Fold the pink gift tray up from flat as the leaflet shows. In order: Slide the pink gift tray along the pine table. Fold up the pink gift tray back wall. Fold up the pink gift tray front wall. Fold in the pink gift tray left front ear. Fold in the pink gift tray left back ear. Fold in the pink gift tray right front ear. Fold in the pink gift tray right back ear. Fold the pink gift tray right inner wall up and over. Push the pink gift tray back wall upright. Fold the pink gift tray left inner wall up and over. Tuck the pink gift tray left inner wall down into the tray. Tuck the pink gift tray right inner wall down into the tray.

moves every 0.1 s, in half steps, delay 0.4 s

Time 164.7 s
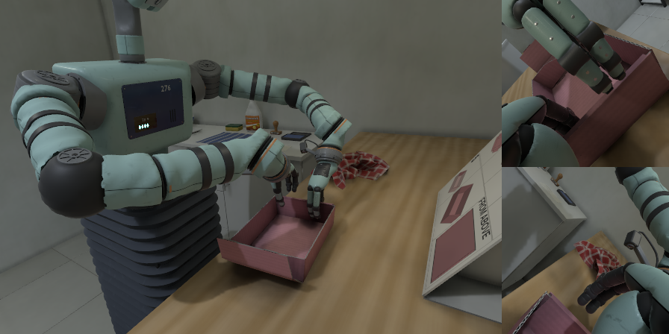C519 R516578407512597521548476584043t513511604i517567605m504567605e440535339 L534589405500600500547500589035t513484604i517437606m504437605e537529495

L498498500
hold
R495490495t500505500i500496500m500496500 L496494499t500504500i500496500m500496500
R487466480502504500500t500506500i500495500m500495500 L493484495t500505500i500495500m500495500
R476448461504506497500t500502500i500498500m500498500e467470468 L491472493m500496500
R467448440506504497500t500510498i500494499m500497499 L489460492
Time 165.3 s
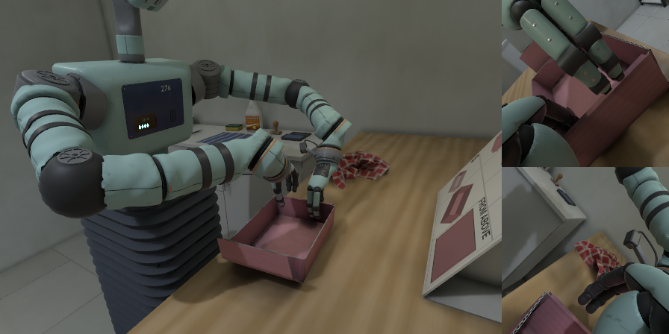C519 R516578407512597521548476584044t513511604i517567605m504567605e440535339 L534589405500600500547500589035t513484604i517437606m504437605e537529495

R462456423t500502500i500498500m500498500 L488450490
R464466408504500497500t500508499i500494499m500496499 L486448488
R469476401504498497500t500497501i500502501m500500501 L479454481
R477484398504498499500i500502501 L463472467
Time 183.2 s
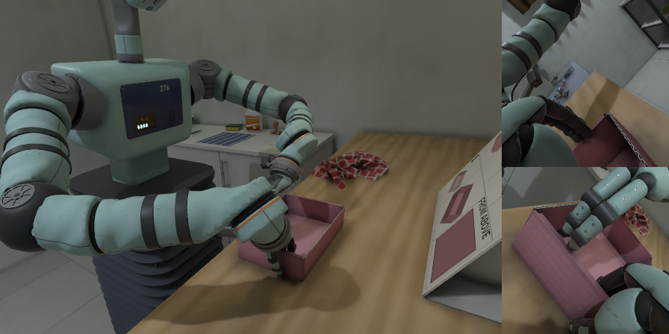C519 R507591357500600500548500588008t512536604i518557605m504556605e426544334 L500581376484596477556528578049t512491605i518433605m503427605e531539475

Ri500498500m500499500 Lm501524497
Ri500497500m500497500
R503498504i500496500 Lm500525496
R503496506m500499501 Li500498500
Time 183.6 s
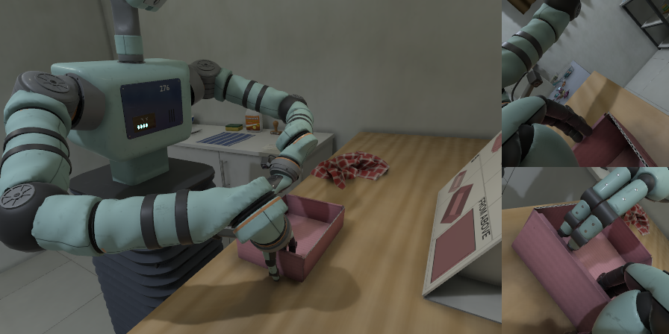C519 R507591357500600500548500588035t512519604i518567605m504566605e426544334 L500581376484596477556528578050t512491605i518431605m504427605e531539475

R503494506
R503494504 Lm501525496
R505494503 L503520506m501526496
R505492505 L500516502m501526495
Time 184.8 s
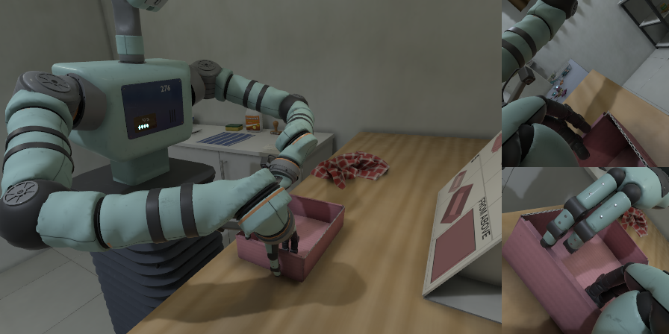C519 R509589359500600500548500588034t512516604i518563605m504564606e427542334 L499581376485597480556525579040t512491605i518427605m504450602e531537473

Lm500498500
hold
hold
R498478502498502500500t500493501i500506501m500505500e503482493 L503480504t500506500i500495500m500495500e506484501
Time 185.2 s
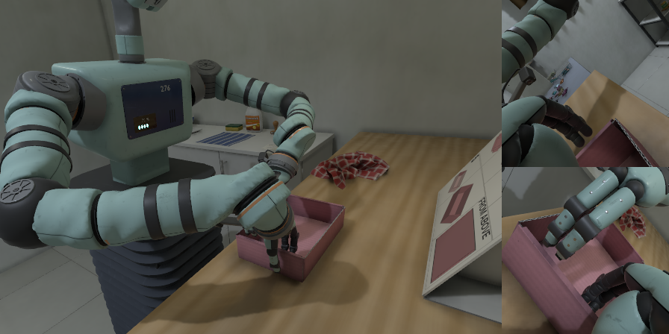C519 R508587359500600500548500588034t512516604i518563605m504564606e427541334 L499578375486597480556524579048t512491605i518431605m503431605e531535473

R498454502500506500500t500488501i500512501m500511500 L508458511500496500500t500511500i500489500m500489500
R496438501502508500500t500483500i500516500m500516499 L512444527500492500500t500516499i500485500m500484500
R494430501504510497500t501482499i500517499m500518499 L518438542500488500500t500515498m500485500
R484422498507514495500t501484498i500513499m500516500 L523438557500482500500i500492499
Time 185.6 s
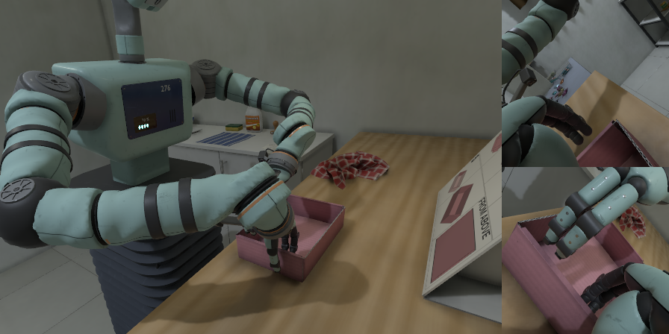C519 R508585359500600500549500587036t512515604i518564605m504564606e427540333 L499577375486597480556524579051t512492605i518429605m503429605e532533473

R471420494509520495500 L526440569500478500500
R456424492511526492500i500505499 L527444577500476502500
R447430494511530490500 L528450583500474502500
R437438499511532490500 L529458587500474500500
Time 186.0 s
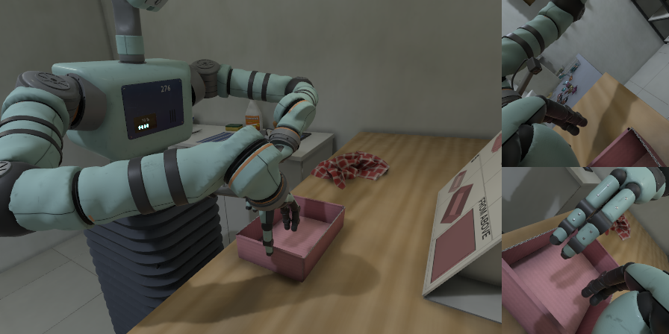C519 R507570358503600503556496583077t513495604i518584605m504585605e423533328 L504564384489597479548524584081t512509603i518413605m503412605e537523483

R430446504511532492500 L529464591502474500500
R428456506509532493500 L527470591502474502500
R429466510507530493500 L525474587502474502500
R434476516507528493500 L523478577502476500500
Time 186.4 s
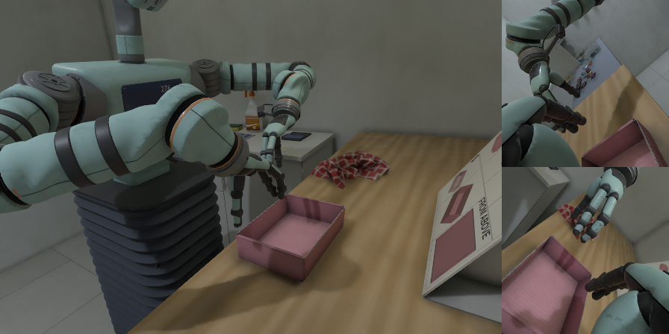C519 R496555357511599508572486568080t513490603i518589604m504589606e405526323 L510553401493597476530525592081t512511603i518412605m503410605e538513504

R442484517505526493500 L520484566500480500500
R456490515503520495500 L515490548500486502500
R469494513502514500500 L509494533502490500500
R483496507 L504498516
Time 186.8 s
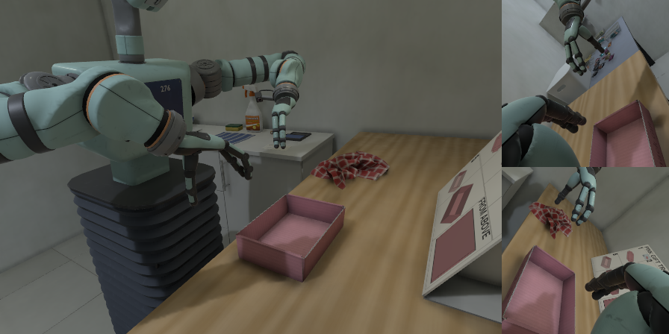C519 R481547360520598510585478548080t513490603i518589604m504589606e384516322 L516547420498597476512525596081t512511603i518412605m503410605e532504525

R494498501500502500500
hold
L498496502
hold
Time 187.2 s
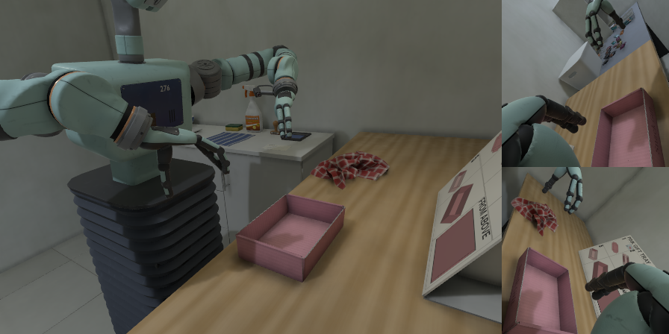C519 R474546362522597509590476537080t513490603i518589604m504589606e375509324 L519546428500597475504525597081t512511603i518412605m503410605e527501533

hold
hold
hold
hold
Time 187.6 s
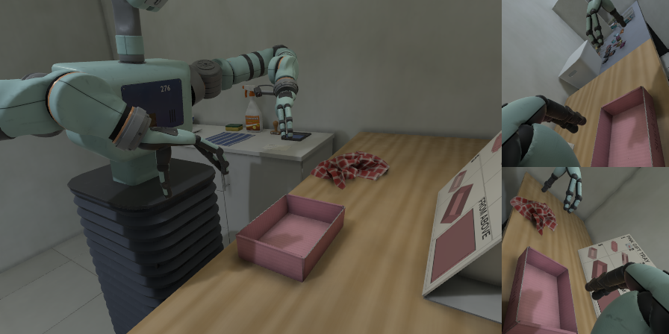C519 R474546362523597509590476537080t513490603i518589604m504589606e374509324 L519546428499597476504524597081t512511603i518412605m503410605e527500533

L498498500
hold
hold
hold
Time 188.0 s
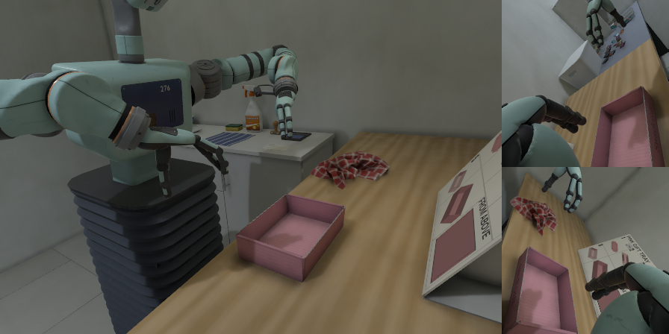C519 R474546362523597509590476537080t513490603i518589604m504589606e374509324 L519546428499597476504524597081t512511603i518412605m503410605e527501533

hold
hold
hold
hold
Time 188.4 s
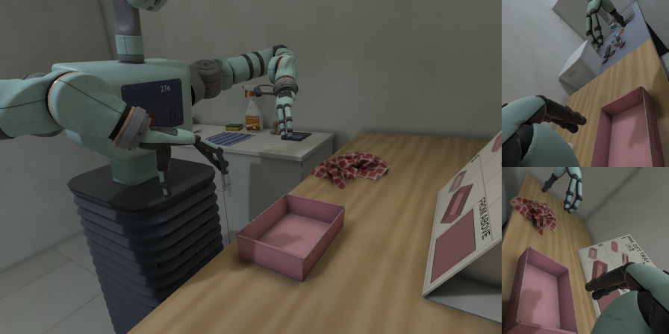C519 R474546362523597509590476537080t513490603i518589604m504589606e374509324 L519546428499597476504524597081t512511603i518412605m503410605e527501533

hold
hold
hold
hold
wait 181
done
